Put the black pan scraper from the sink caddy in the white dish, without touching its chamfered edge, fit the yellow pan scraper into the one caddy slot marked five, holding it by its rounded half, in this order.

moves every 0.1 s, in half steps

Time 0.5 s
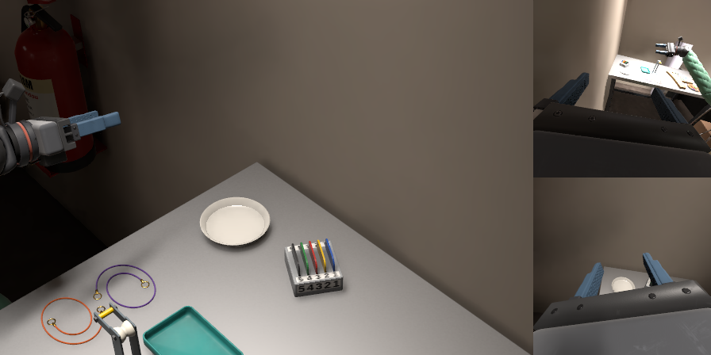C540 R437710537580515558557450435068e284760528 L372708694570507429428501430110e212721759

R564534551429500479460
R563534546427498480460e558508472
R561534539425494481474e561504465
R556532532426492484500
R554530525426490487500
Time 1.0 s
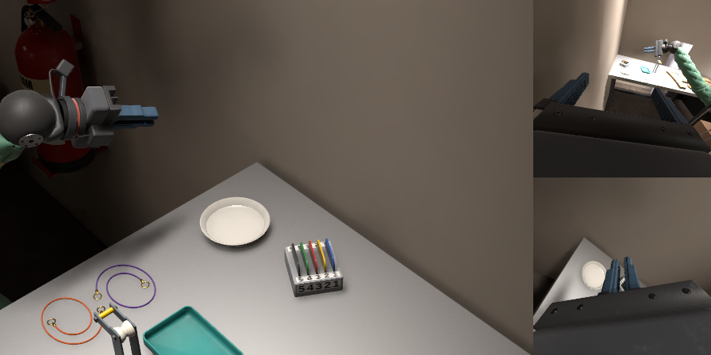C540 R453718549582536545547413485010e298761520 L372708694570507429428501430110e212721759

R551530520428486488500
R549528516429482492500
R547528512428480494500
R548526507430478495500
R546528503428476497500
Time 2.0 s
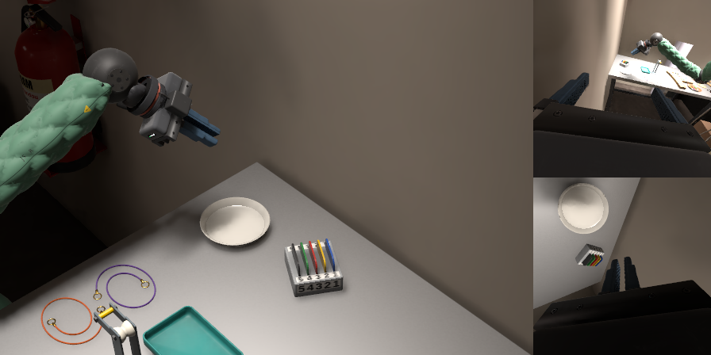C540 R477733551570570510519467593010e341736474 L372708693570507429428501430110e212721759

R534520486436462513500
R534518483438460517500e619378428
R533518481439460518500e620372440
R532518477440458521500
R527518476442456525500
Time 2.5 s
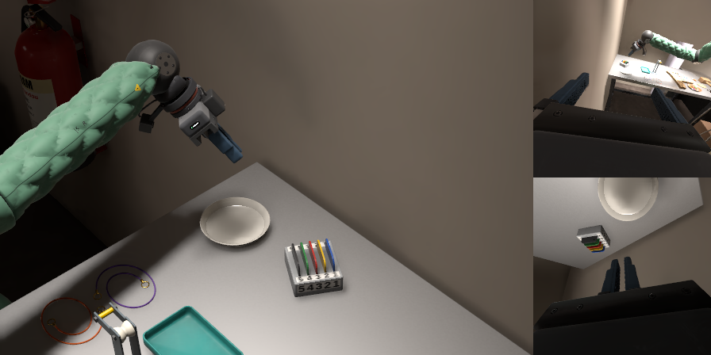C540 R486740546558581491484522596010e369706457 L372708693570507429428501430110e211721759

R527514476446456529500
R527514473448454530500
R527514470451454533500
R526514467451452535500
R526512464454452538500e589390520
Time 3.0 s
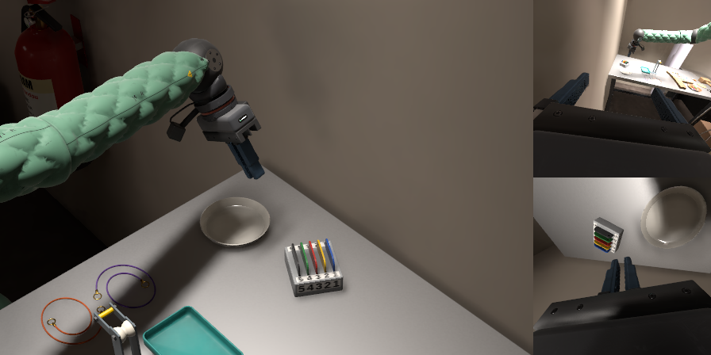C540 R494745539541587473438548562010e395673454 L372708693570507429429501430110e211721759

R523512462459452539500e557456525
R521510461462452541500e539500528
R520512459462450544500e532524531
R520510459465452547500
R521512458466450549500
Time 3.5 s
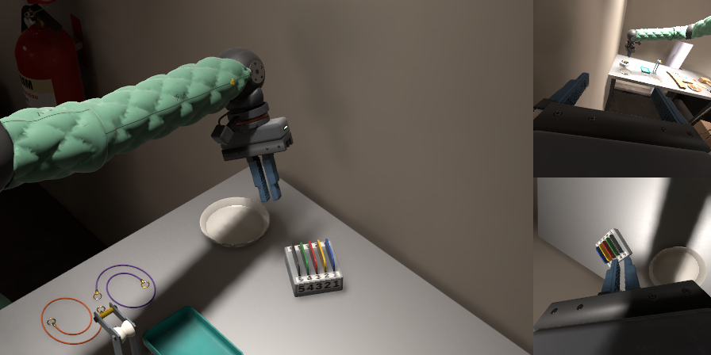C540 R501749528521588457405529513010e406667460 L372708693570507429428501430110e211721759

R522512459468452546500
R520516459471456543500
R515526466475466534500e519538531
R508532473485480519500e514530524
R501528486494492508500
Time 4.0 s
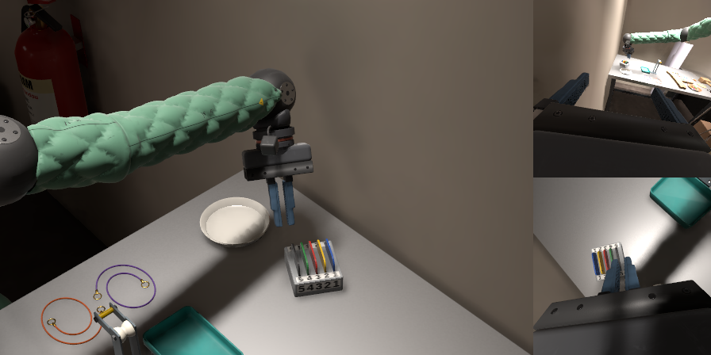C540 R505756520510583445402500482010e411674467 L372708693570507429428501430110e211721759

R498512493
R497500498
hold
hold
R497496500
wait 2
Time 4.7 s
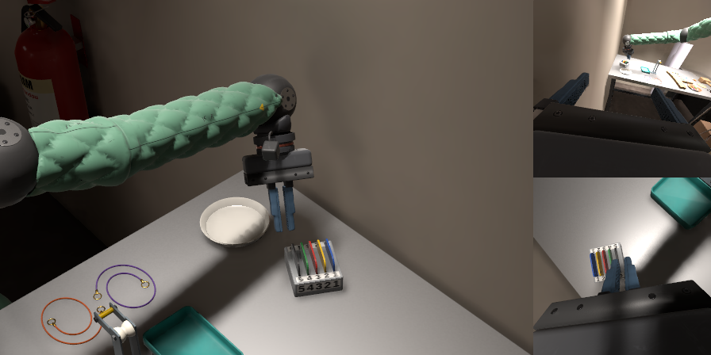C540 R505757519510583445402500482010e411675467 L372708693570507429428501430110e211721759

R494494501
R494492501
hold
hold
hold
R509512505
